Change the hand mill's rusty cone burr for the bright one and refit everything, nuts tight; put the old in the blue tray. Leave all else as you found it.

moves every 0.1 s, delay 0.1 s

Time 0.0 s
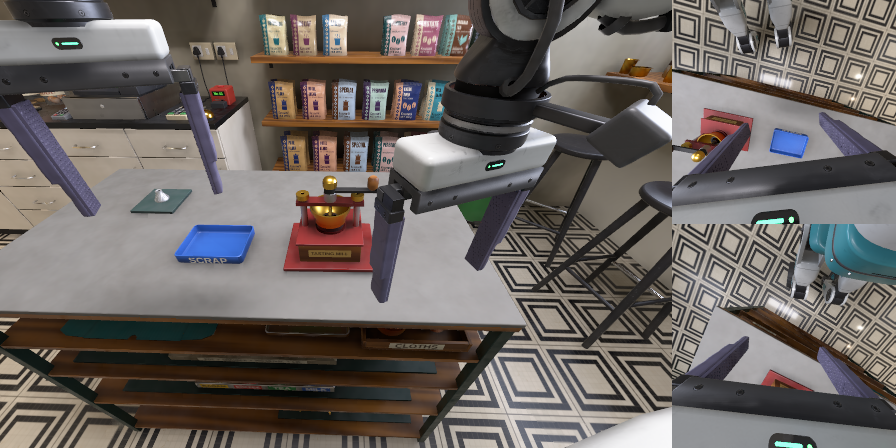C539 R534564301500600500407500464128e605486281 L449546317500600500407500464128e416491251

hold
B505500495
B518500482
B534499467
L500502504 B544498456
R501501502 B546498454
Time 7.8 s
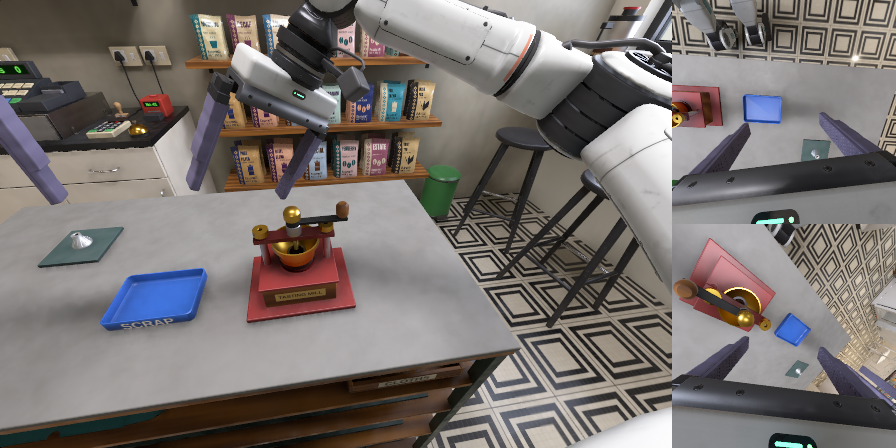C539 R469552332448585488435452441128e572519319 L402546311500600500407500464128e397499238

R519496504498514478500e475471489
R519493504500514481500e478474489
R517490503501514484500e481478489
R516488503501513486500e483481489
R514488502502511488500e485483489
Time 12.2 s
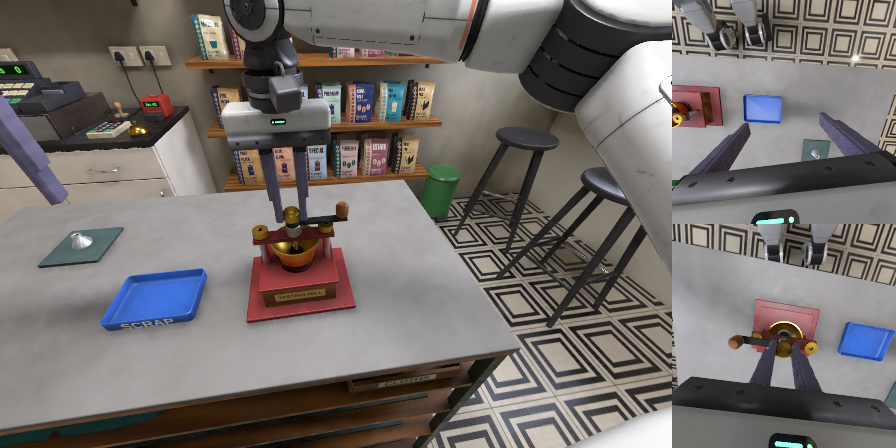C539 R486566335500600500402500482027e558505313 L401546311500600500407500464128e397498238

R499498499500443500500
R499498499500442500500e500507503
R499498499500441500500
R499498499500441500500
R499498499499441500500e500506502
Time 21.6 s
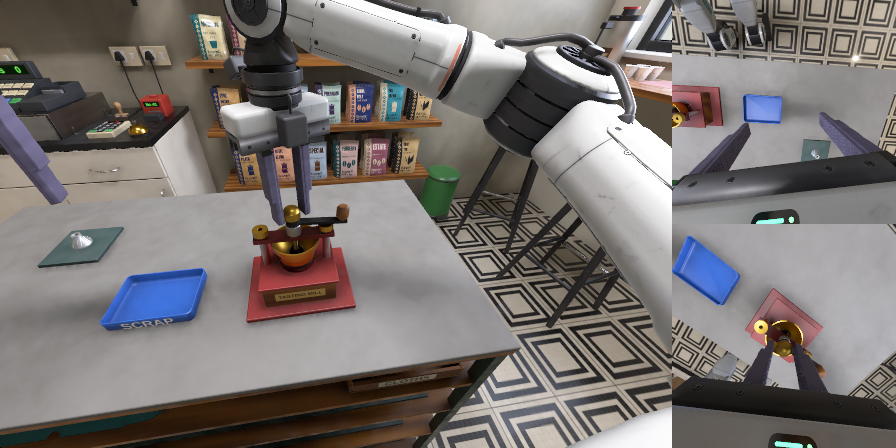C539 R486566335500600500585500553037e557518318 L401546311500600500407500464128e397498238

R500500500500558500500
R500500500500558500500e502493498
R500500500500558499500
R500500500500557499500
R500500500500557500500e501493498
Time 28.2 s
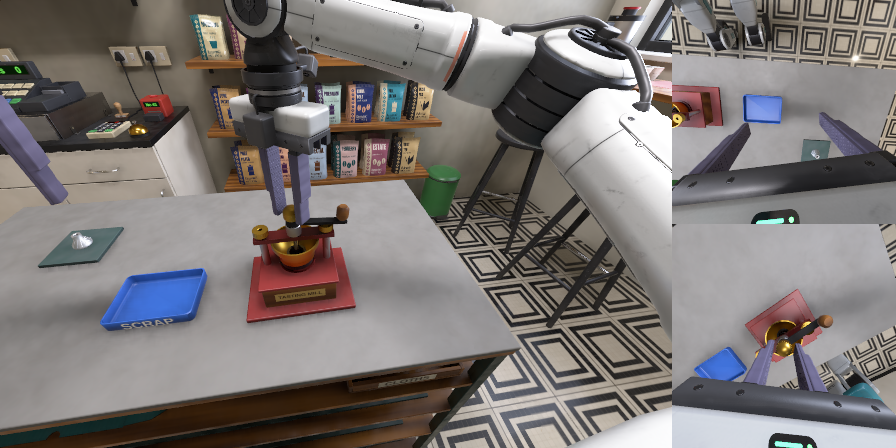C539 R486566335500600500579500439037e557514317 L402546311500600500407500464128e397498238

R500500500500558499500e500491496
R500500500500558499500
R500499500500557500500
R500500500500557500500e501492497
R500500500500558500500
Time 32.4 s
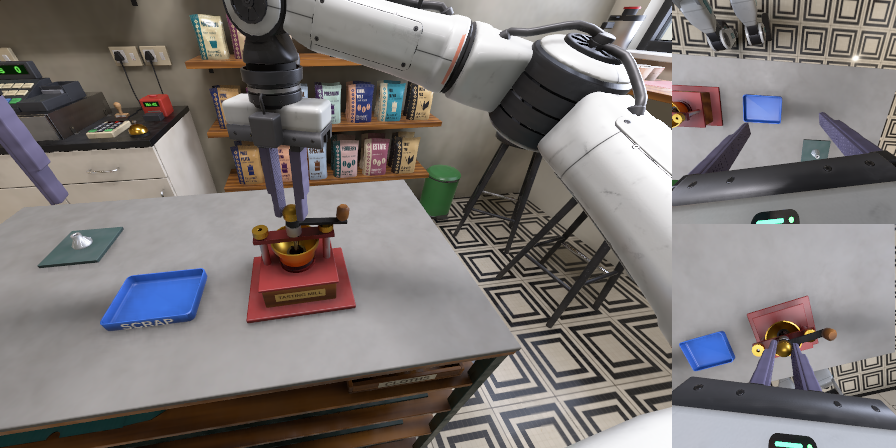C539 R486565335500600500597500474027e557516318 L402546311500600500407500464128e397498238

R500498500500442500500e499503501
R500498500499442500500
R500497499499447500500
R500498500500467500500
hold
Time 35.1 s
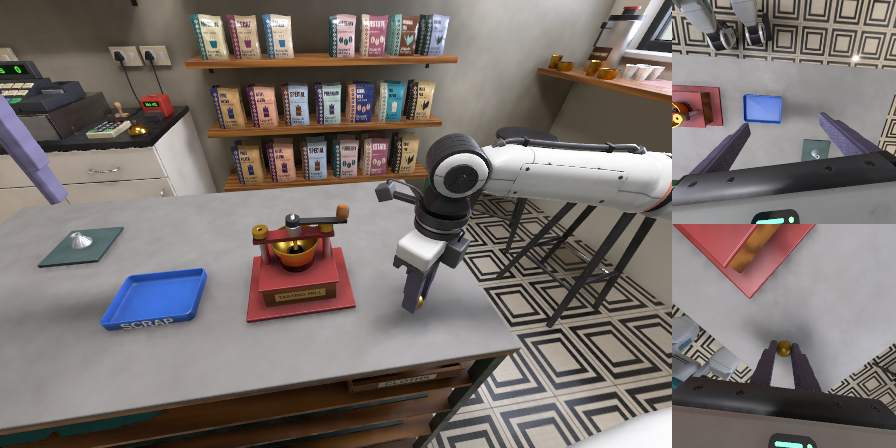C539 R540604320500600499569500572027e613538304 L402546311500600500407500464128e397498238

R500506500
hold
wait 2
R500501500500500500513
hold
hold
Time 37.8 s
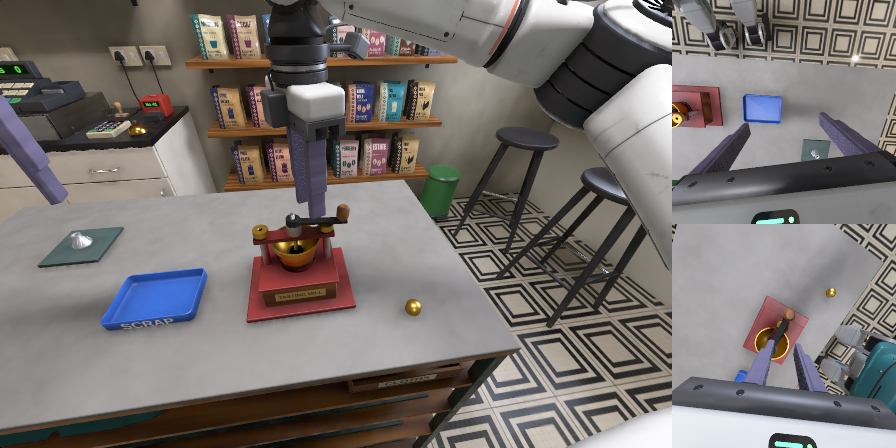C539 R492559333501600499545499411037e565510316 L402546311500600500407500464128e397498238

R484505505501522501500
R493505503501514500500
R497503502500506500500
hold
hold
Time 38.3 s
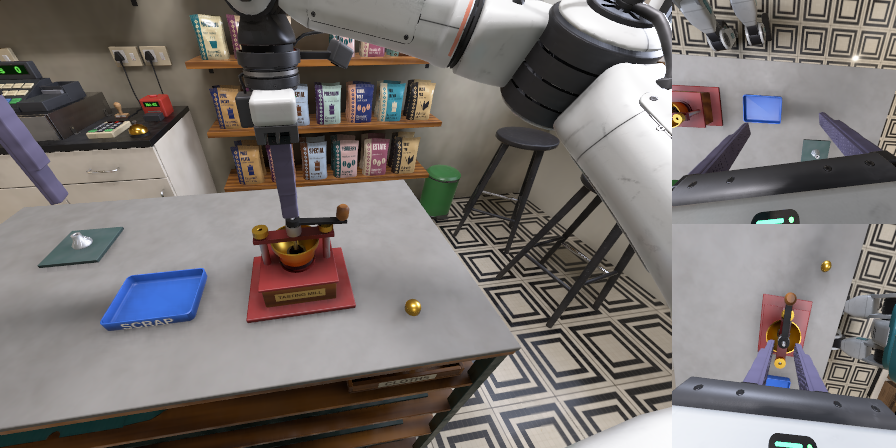C539 R486561335500600499517499402037e556509315 L402546311500600500407500464128e397498238

R501500500
hold
hold
hold
R500509500
R501518500500499501500
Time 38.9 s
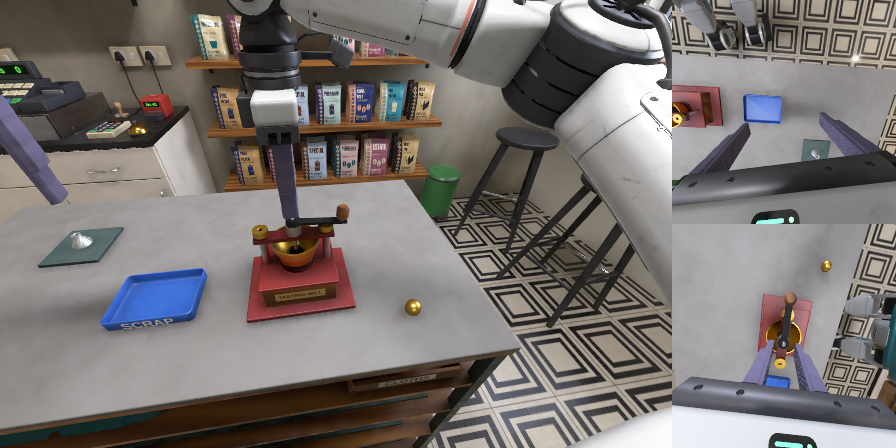C539 R486561335500600500518500402037e557509315 L402546311500600500407500464128e397498238

R501519500
R500513500500499501463
R500507499500500500500
R500502500
hold
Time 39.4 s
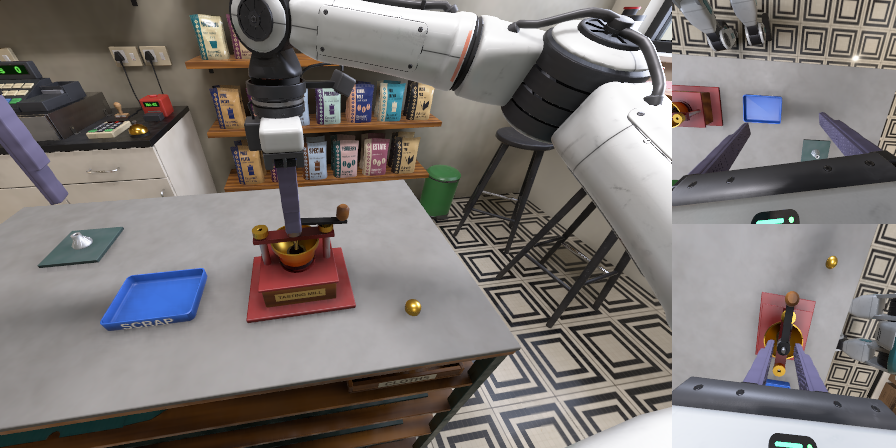C539 R486569335499600500519500402037e559513317 L401546311500600500407500464128e397498238

R500500500
hold
hold
hold
R500489500
R500478500e497487495
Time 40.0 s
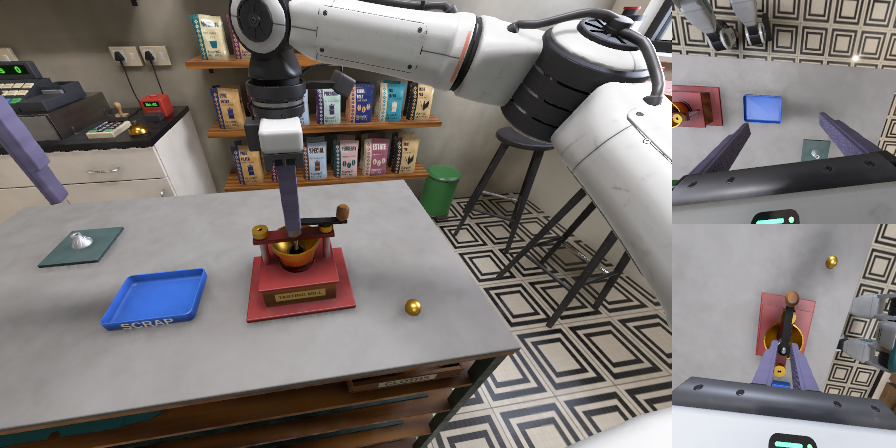C539 R486568335499600500518500402023e559513317 L402546311500600500407500464128e397498238

R502473499
R507476499
R523485499
R539495497
R550507496e549505498
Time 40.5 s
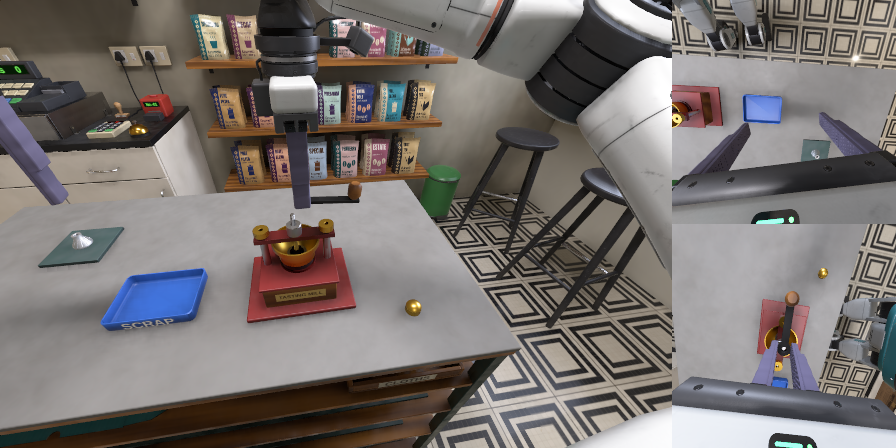C539 R493557334499600500518500402023e562508315 L402546311500600500407500464128e397498238

R554519496500500499500
R548533496
R538545497
R528555498499501499500e530526498
R519558498e522523498
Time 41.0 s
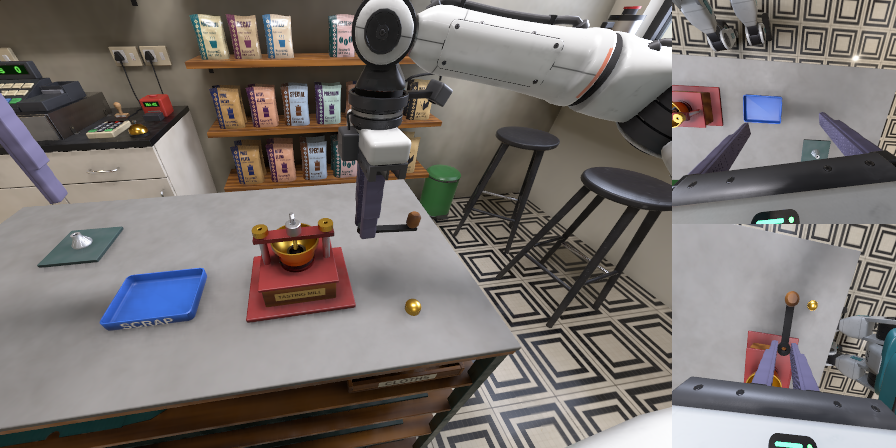C539 R518574333499600500518501402023e589516314 L402545311500600500407500464128e397498238

R512558499e513523500
R507556499e506523502
R503545499e503518502
R501532500e499512502
R500521500
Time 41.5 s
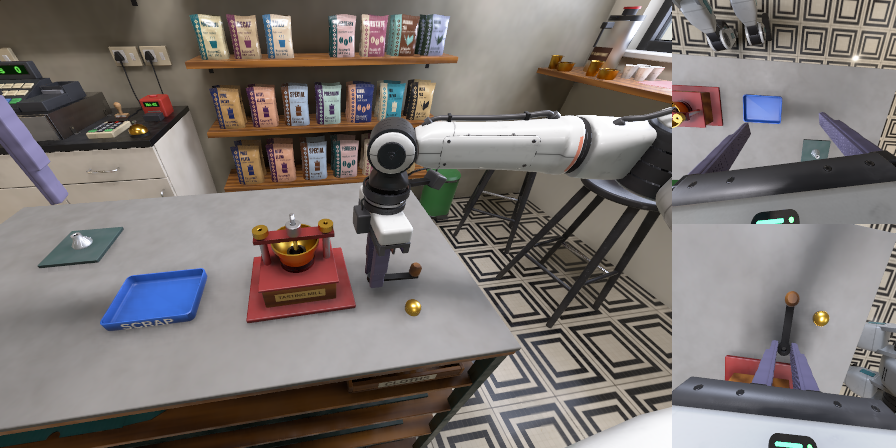C539 R523603332500600500518500402023e596529314 L401546311500600500407500464128e397498238

R500513500
R500506500
hold
R500500500
hold
R500500500500500500515
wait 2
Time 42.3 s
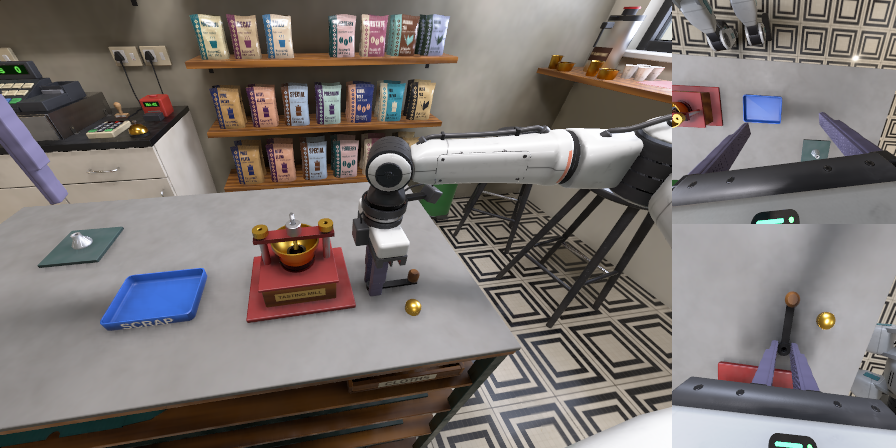C539 R523608332500600500518500402023e596532315 L402546311500600500407500464128e397498238

hold
hold
hold
R500498500
R500489500
R499478500
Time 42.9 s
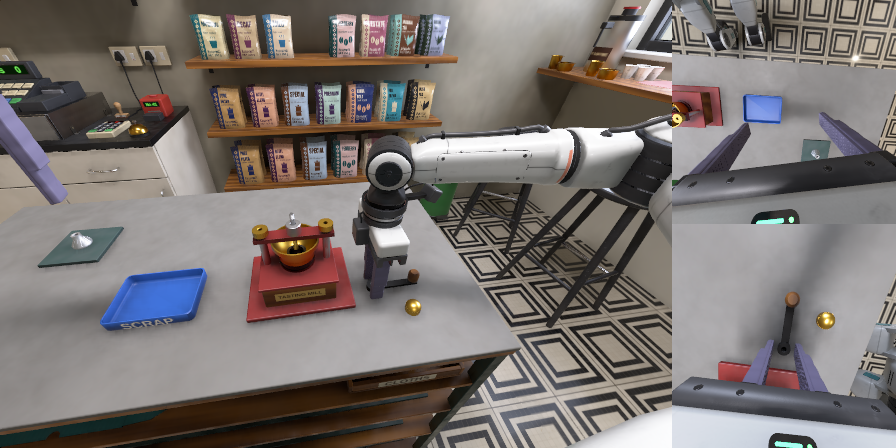C539 R523607332500600500517500402038e596531314 L402546311500600500407500464128e397498238

R497463500
R494450501
R488444501e488474500
R482444501e479472502
R473449502e470474504
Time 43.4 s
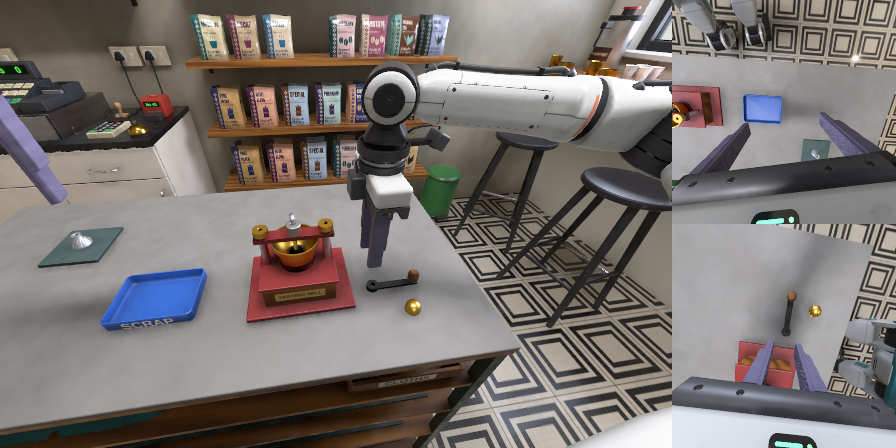C539 R519583333500600500518500402038e593523314 L402546311500600500407500464128e397498238

R464455503
R455464504
R450474505
R454486504
R463494503
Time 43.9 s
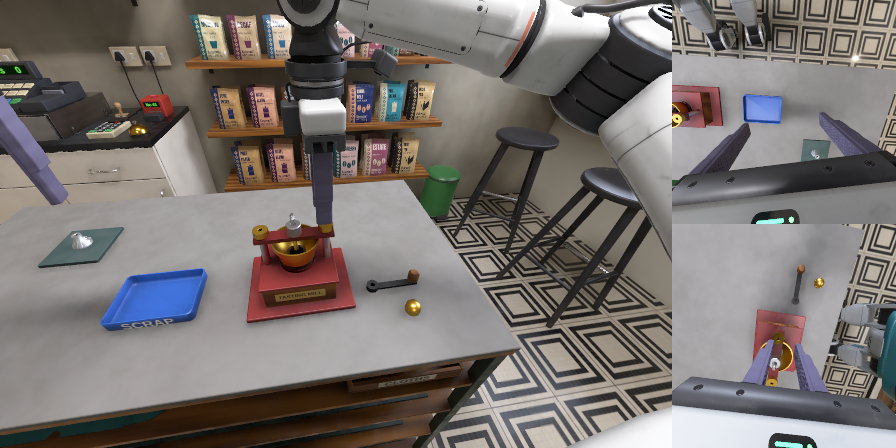C539 R499563334500600499518499402038e570511316 L402546311500600500407500464128e397498238

R474498503e475495497
R484499502
R492500501
R498500500
hold
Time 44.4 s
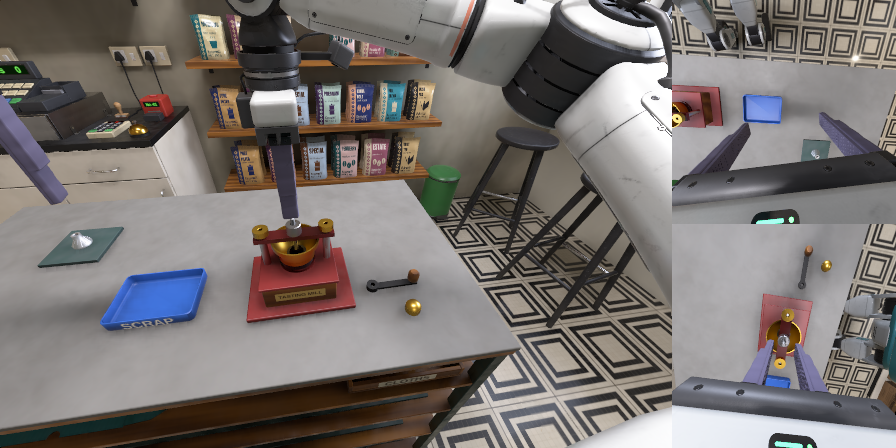C539 R486561335500600500518500402038e557509315 L402546311500600500407500464128e397498238

hold
hold
R500508500
R500516500
R501522500
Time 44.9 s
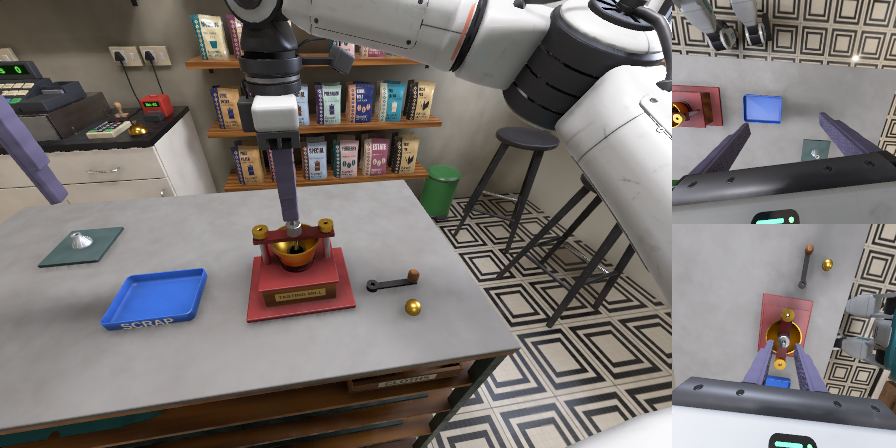C539 R486564335500600500518500402038e557510316 L402546311500600500407500464128e397498238

R501522501
R500518500
R500512500500500500462
hold
R500501500
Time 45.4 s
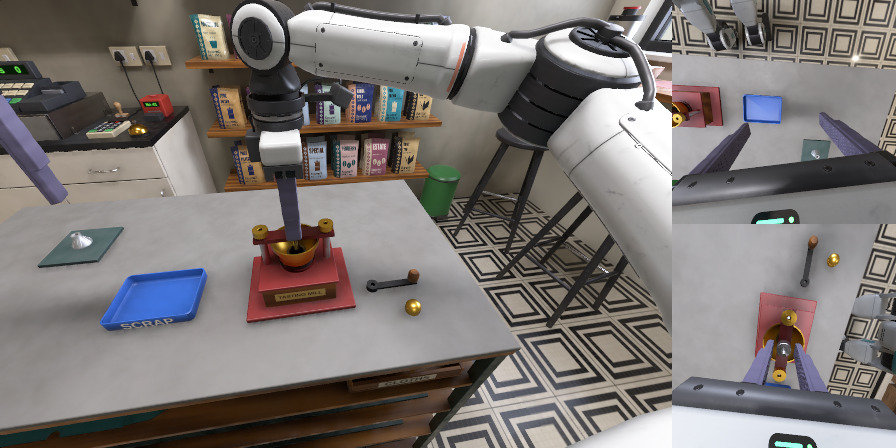C539 R486573335500600500518500402038e559515317 L402546311500600500407500464128e397498238

hold
hold
hold
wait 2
R500490500500508500500
R500479500500517500500
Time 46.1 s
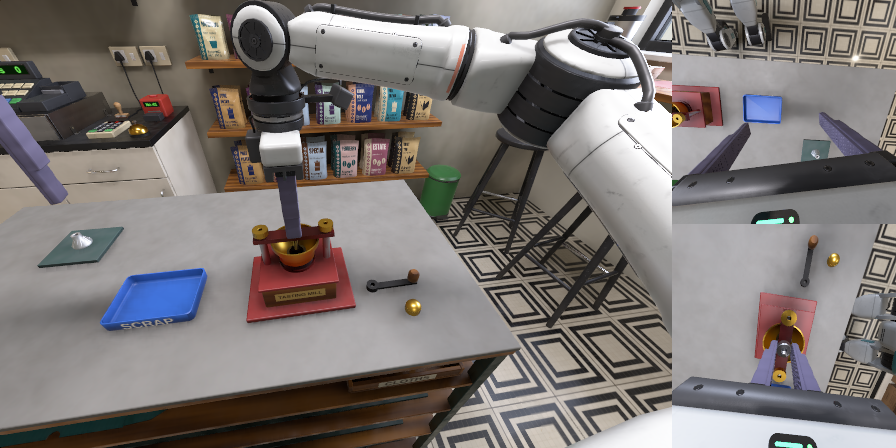C539 R486572335500600500516500401025e559515318 L401546311500600500407500464128e397498238

R500470500500524500500e498481492
R499468499500528500500
R496477491500532500500
R491490481500535500500
R485499467500538500500e493487493
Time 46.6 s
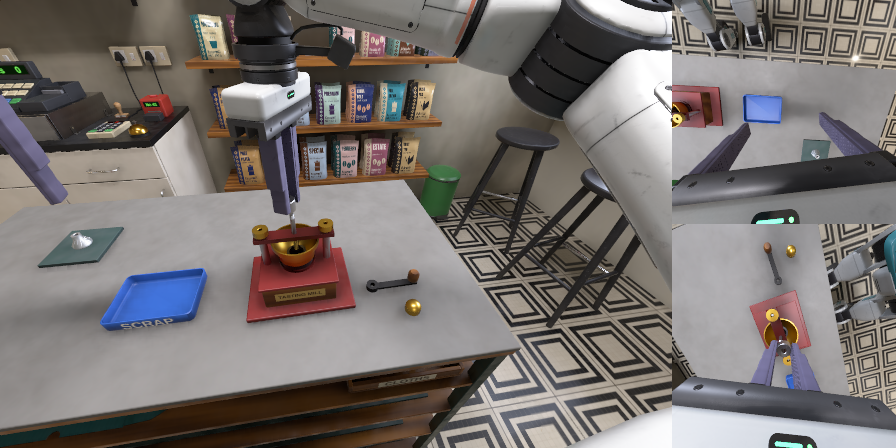C539 R485559333500600500471500404025e557507314 L402546311500600500407500464128e397498238

R480505456500541500500e489485491
R478514451500543500500e486488491
R478522452500543500500e483492492
R480533458499543500500e482496494
R483542464499542501500e482499496
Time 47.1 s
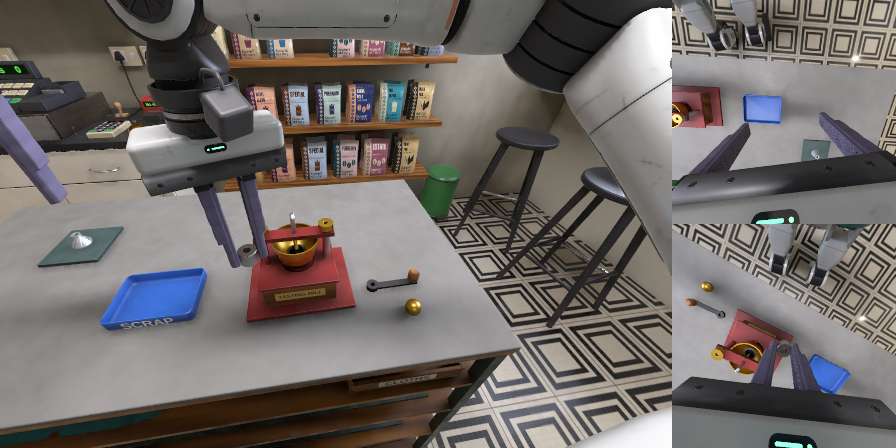C539 R475564310500600501412501452025e550500309 L401546311500600500407500464128e397498238

R488549473499540501500e484503498
R491553481500539501500
R494554488500536501500
R497551493500532501500
R499540497500527501500
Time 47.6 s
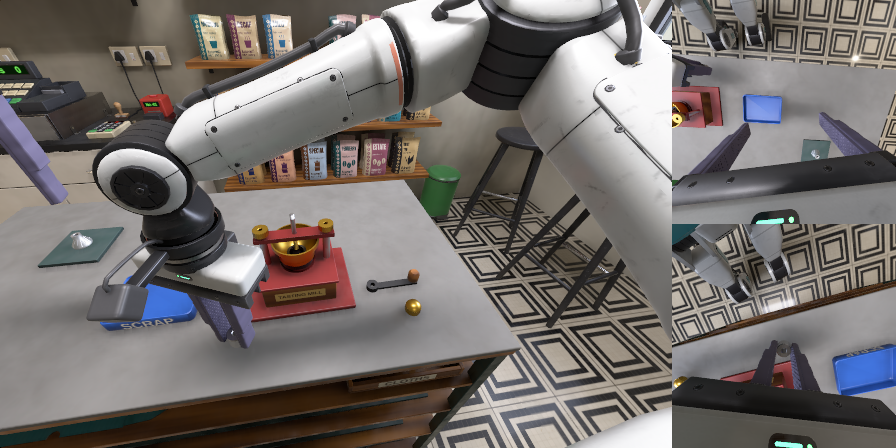C539 R469592296500600500403500525025e540503308 L402546311500600500407500464128e397498238

R499528499500522500500e490505499
R500518500500513500500e493502498
R500511500500505500500
R500505500
hold
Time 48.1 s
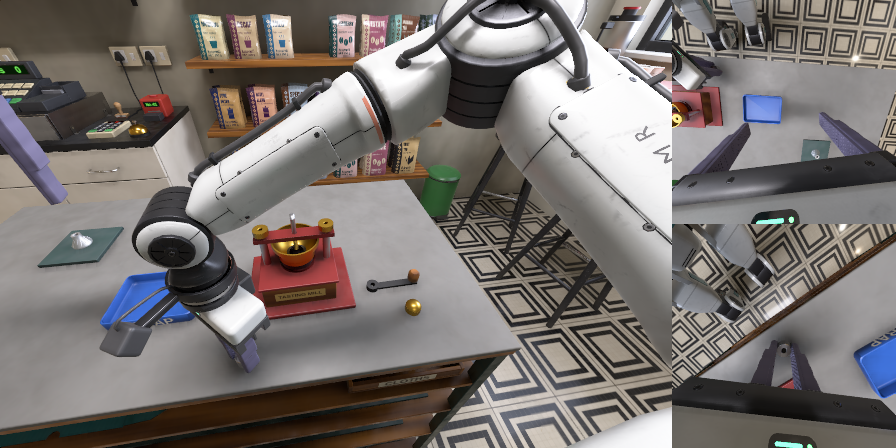C539 R468607295500600500417500556025e535506308 L401546311500600500407500464128e397498238

R500500500500500500500
hold
R500501500500500500514
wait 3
R500498500500501500500
R500490500500503500500
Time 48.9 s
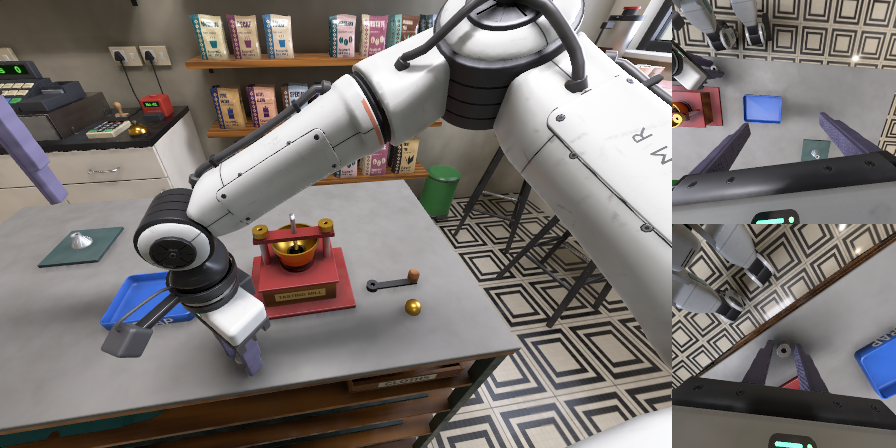C539 R468607296500600500417500556039e535507308 L402546311500600500407500464128e397498238

R500479500500506500500
R501466503500511500500
R501454507500515500500
R501450513500519500500e513477490
R502450521500523500500e512479490
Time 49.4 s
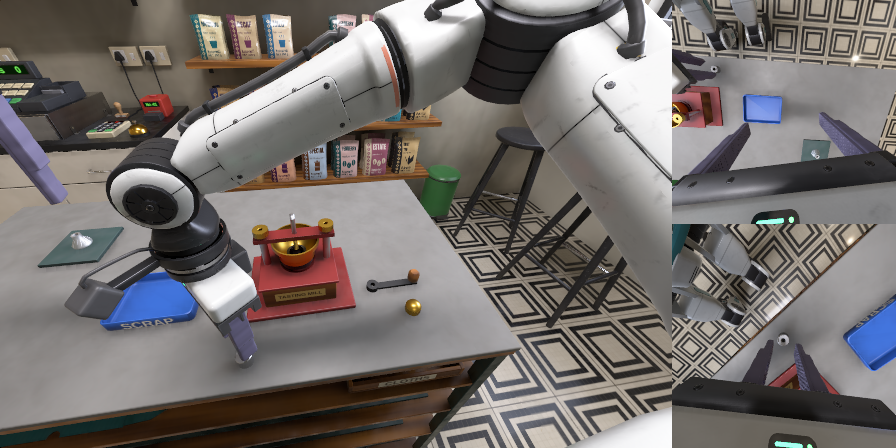C539 R469593297500600500428500569039e539500306 L402546311500600500407500464128e397498238

R503456531500524500500e511485493
R504464540500524500500
R506474547500524500500
R506483550500523499500
R505490543500521499500
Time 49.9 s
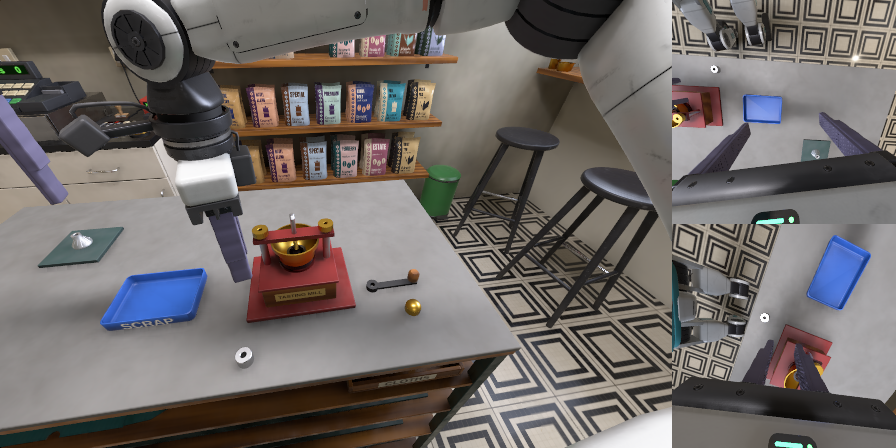C539 R471570316499600500465500594039e545494304 L402546311500600500407500464128e397498238

R503496533501518500500
R502499522501512500500e496502500
R502500514501507500500
R501499507501504500500
hold
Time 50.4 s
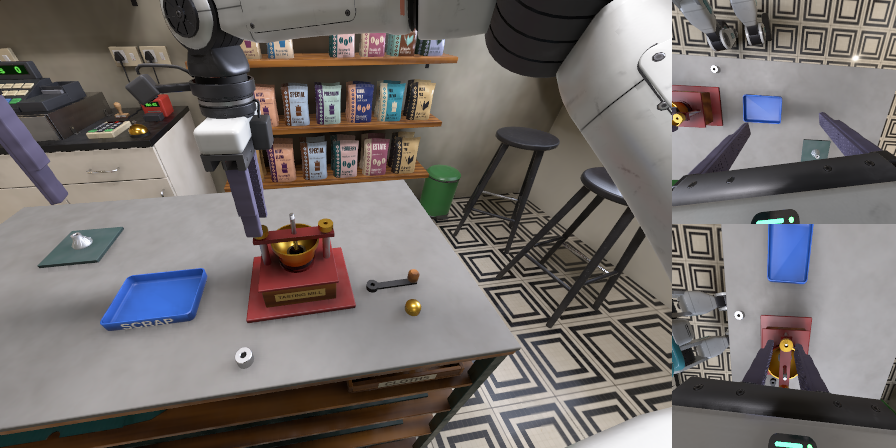C539 R472568332500600500494500600039e542496305 L402546311500600500407500464128e397498238

hold
R499500500
hold
hold
hold
R500508500
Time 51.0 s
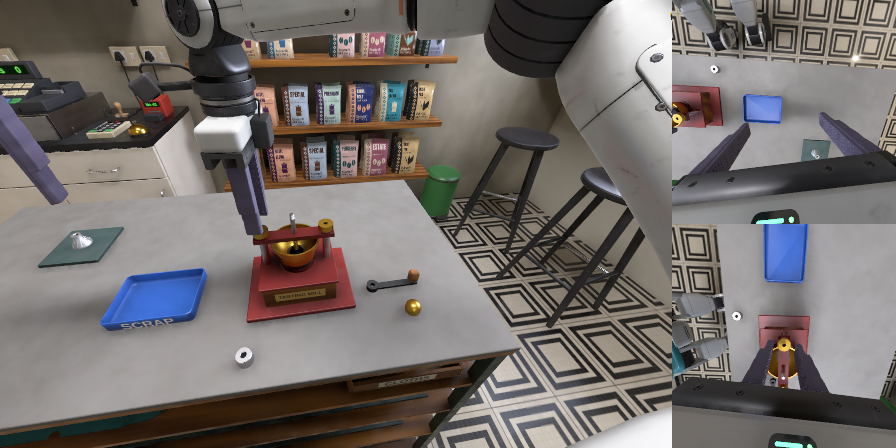C539 R472567333500600500495500600039e542496305 L402546311500600500407500464128e397498238

R500515500
R500515501
R500511501500500500461
R500506499
R500502499
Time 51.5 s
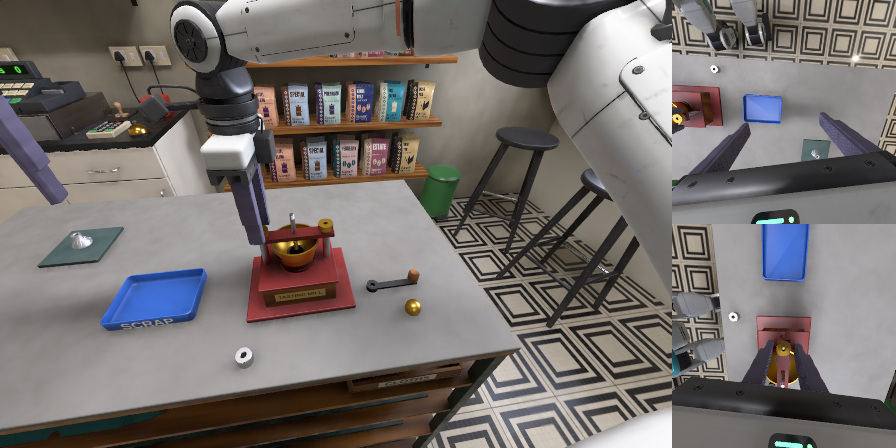C539 R472573333500600500495500600039e542498306 L402546311500600500407500464128e397498238

R500500500
hold
hold
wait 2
R500499500500475500500e502503502
R500499500500451500500
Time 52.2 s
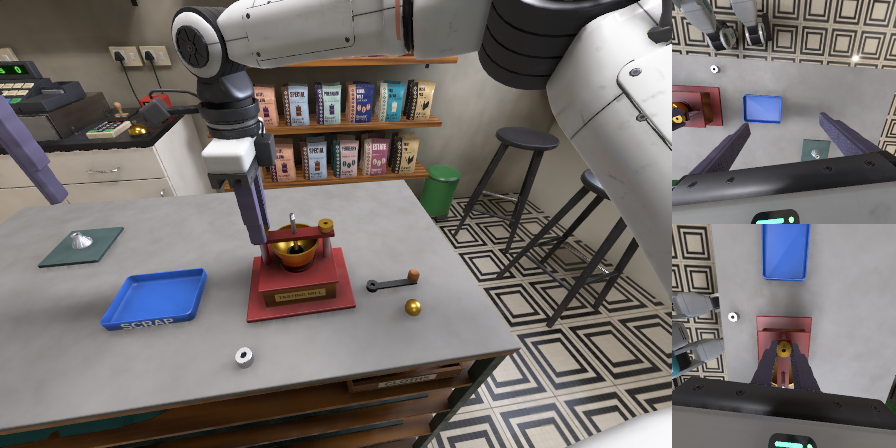C539 R472574333500600500490500600025e542499306 L402546311500600500407500464128e397498238

R500499500500443500500e504509507
R500499500499442500500
R500499500499442500500e503509506
R500499500500442500500
R500499500500442500500
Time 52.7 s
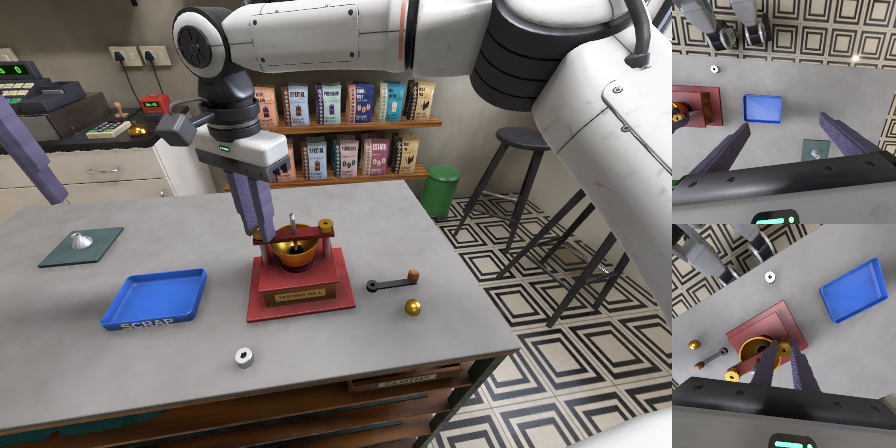C539 R472574333500600500407500537025e544504310 L402546311500600500407500464128e397498238

R500499500500442500500e501508504
R500499500500442500500
R500499500500443500500
R500499500500443500500e501506503
R500499500500442500500
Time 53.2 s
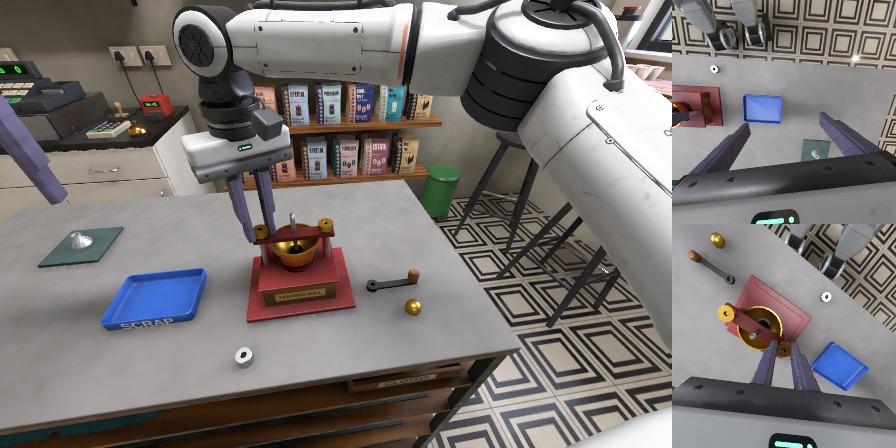C539 R472574333500600500425500434025e545509313 L401546311500600500407500464128e397498238

R500499500500442500500
R500499500500442500500e499507503
R500499500500442500500
R500499500500442500500e499505502
R500499500500442500500
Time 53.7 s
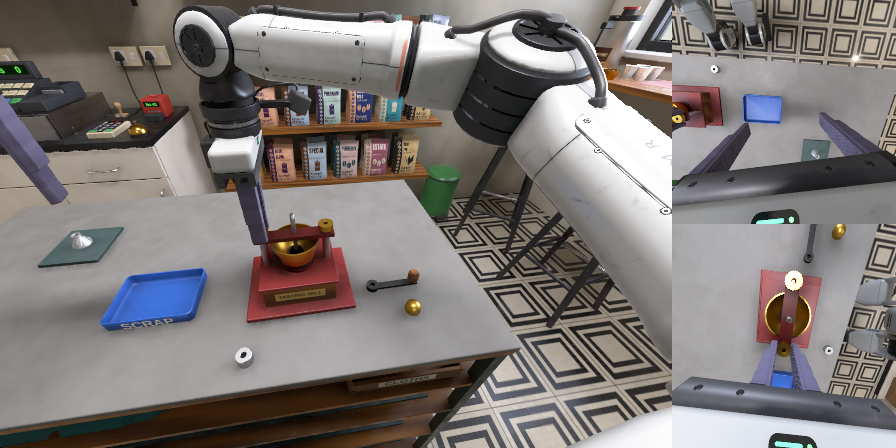C539 R472574333500600500526500404025e545513315 L402546311500600500407500464128e397498238

R500499500500442500500
R500499500500442500500e499506502
R500499500500442500500
R500499500500442500500e499503501
R500499500500442500500
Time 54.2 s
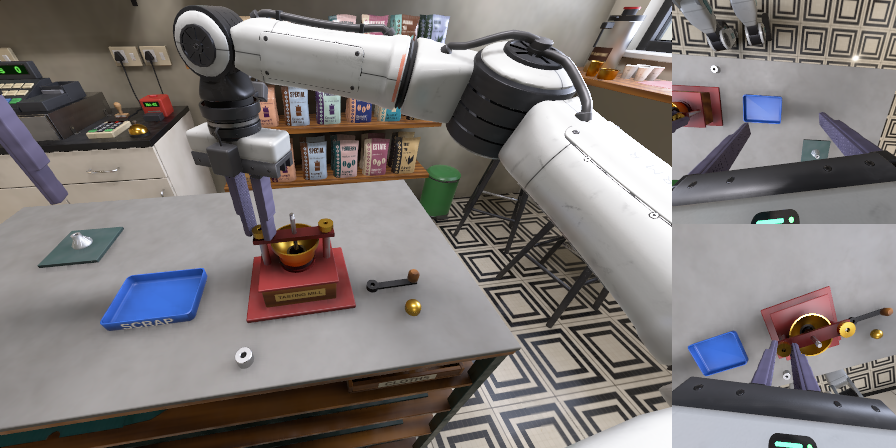C539 R472574333500600500598500481025e545517316 L402546311500600500407500464128e397498238

R500499500500442500500
R500499500500446500510e499504501
R500499500500467500500
R500499500500489500500
hold
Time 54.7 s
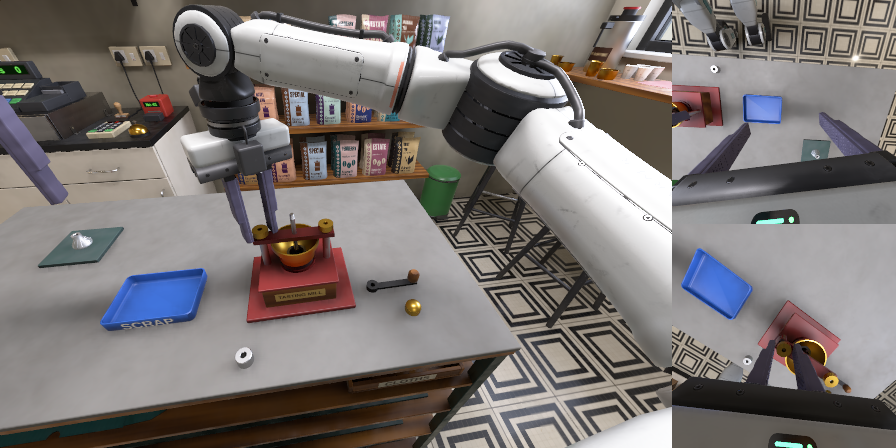C539 R472573333500600500579500561035e545519317 L402546311500600500407500464128e397498238

R500500499500504500500
R500501500500525500500
R500501500500547500500e500496499
R500501500500556500500
R500500500500557500500e500493498
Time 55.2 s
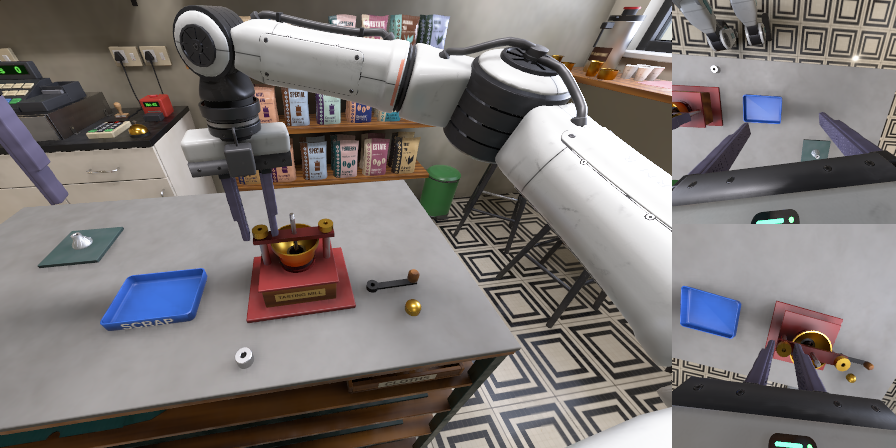C539 R472574333500600500598500518035e545518316 L402546311500600500407500464128e397498238

R500500500500558500500
R500499500500558500500
R500500499500557500500e500493498
R500500500500558500500
R500500500500558500500e499492497
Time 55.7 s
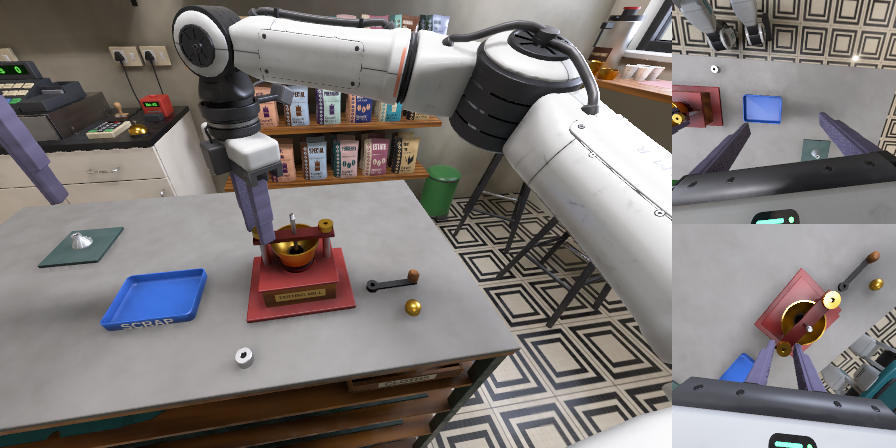C539 R472574333500600500569500427035e545515315 L402546311500600500407500464128e397498238

R500500500500558500500
R500500500500558500500e499493497
R500500500500557500500
R500500500500557500500e501492496
R500500500500558500500
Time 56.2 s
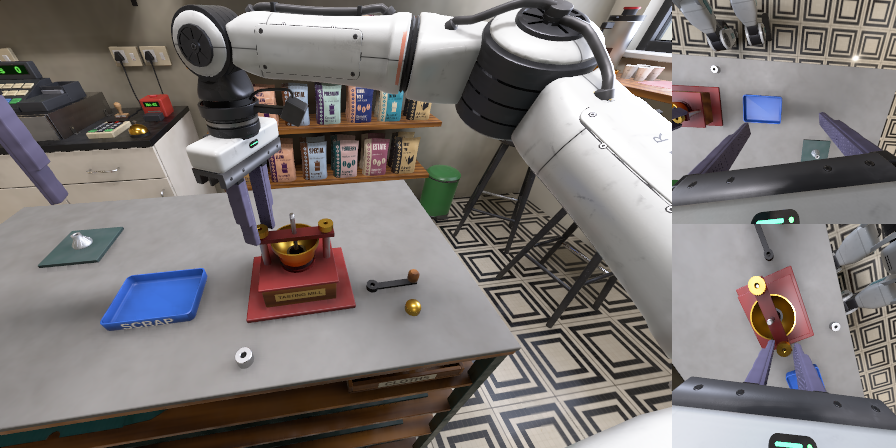C539 R472574333500600500456500410035e545511314 L401546311500600500407500464128e397498238

R500499500500558500500e499492496
R500500500500558500500
R500500500500558501500e500491496
R500500500500557501500
R500499500500557500500e498491495
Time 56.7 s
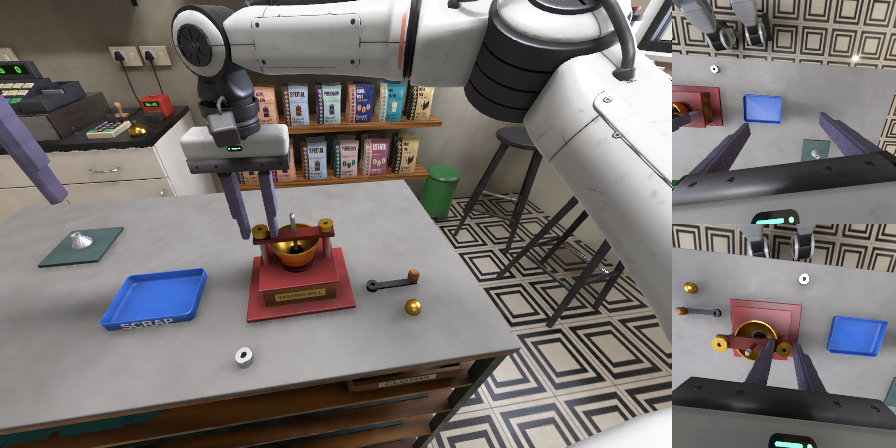C539 R472574333500600500400500500035e544506312 L402546311500600500407500464128e397498238

R500500500499558500500
R500500500500558500500e498489493
R500500500500554500465
R500500500500533500500
R500500500500511500500
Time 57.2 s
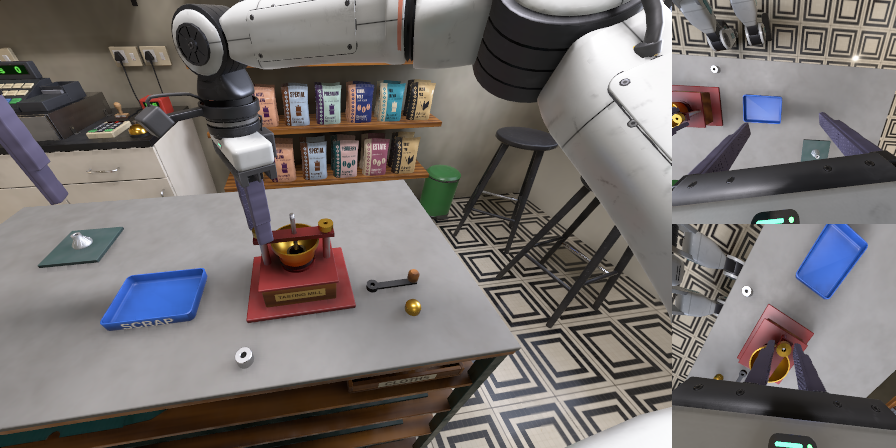C539 R472573333500600500449500586031e543501309 L402546311500600500407500464128e397498238

hold
R500500500500496500500
R500500500500475500500
R500499500500453500500e503506504
R500499500500444500500
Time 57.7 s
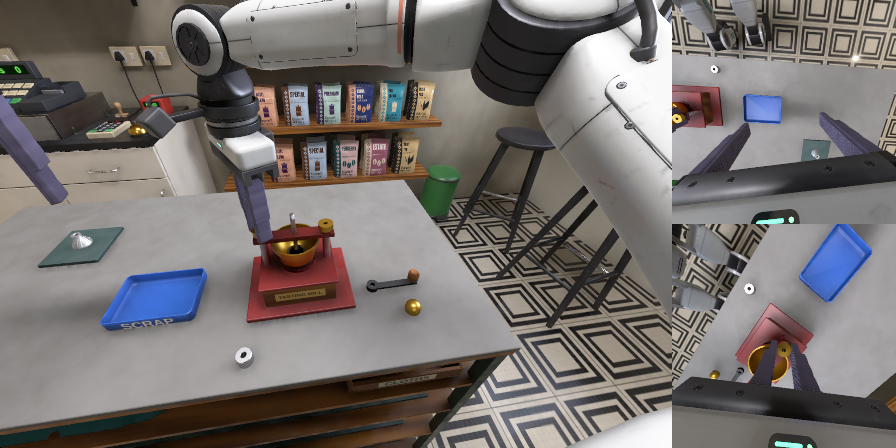C539 R472573333500600500431500572025e543502309 L402546311500600500407500464128e397498238

R500499500500443500500e503508505
R500499500500442501500
R500499500500442500500e502508504
R500499500500442500500
R500499500500442500500e501508504
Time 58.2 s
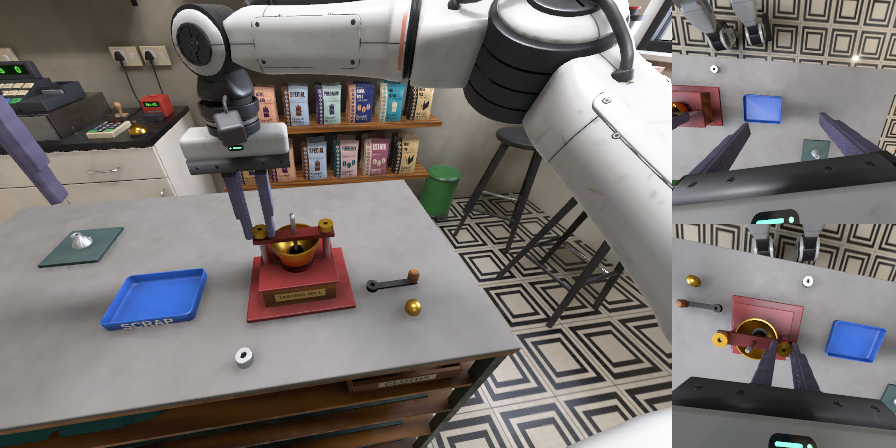C539 R472573333500600500404500471025e544507312 L401546311500600500407500464128e397498238

R500499500500443500500
R500499500500443500500e500507503
R500499500500442500500
R500499500500442500500e499506503
R499499500500442500500
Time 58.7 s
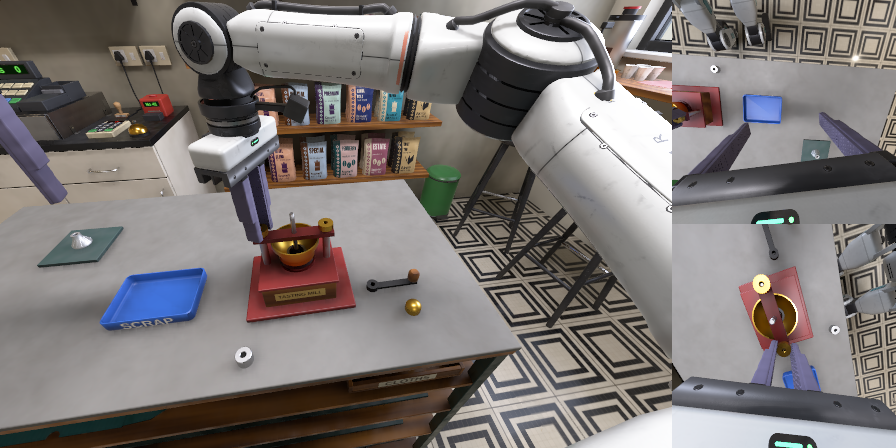C539 R472573333500600500483500402025e545511314 L402546311500600500407500464128e397498238

R499499500500442500500e499506502
R500499500500442500500
R500499500500442500500e499505502
R500499500500442500500
R500499500500442500500
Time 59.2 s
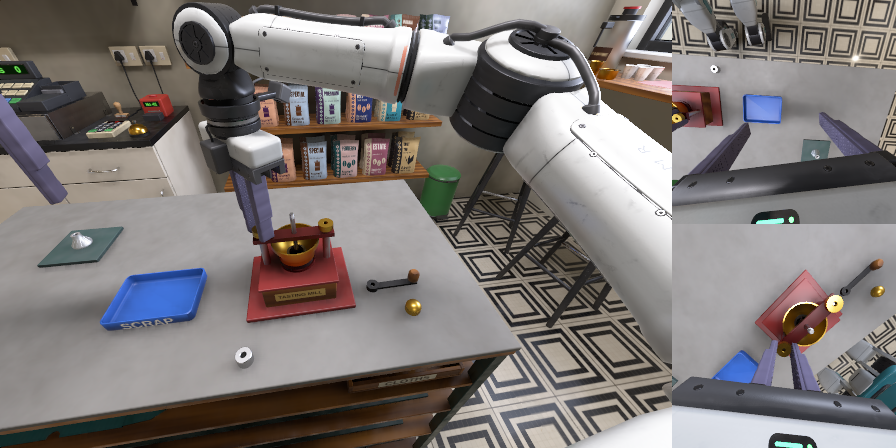C539 R472573333500600500581500441025e545515315 L401546311500600500407500464128e397498238

R500499500500442500500e499503501
R500499500500442500500
R500499500500442500500
R500499500500447500510e498503501
R500499500500467500500
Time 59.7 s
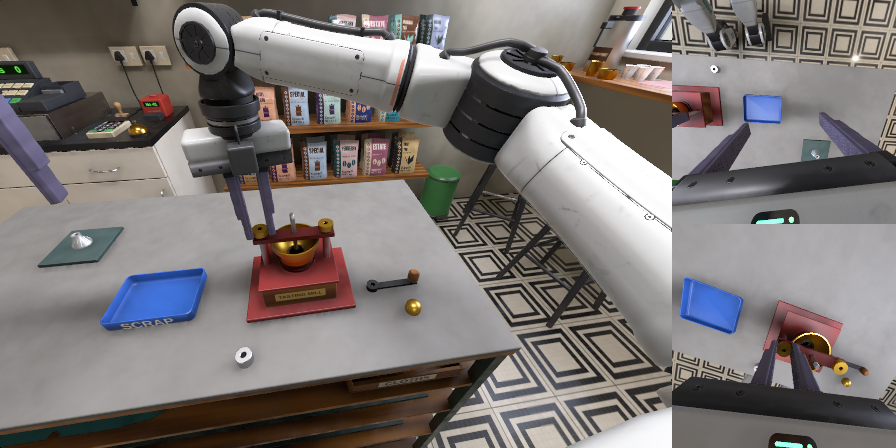C539 R472573333500600500589500545025e545518316 L402546311500600500407500464128e397498238

hold
R500499500500498500500
hold
hold
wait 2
R500501500500525500500
